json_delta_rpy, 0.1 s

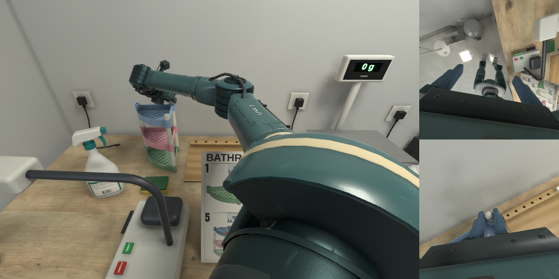R 588 -616 265, 19 -75 -64, -97 -24 -1, 19. L 399 109 517, 0 0 -100, 0 -100 0, 110. Base. Head -58 34. Camera 72 -72 568, 43 -70 -56, -85 -52 0

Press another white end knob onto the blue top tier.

{"right": {"position": {"x": -0.2, "y": 0.2, "z": 6.0}, "grip": 0.00}}
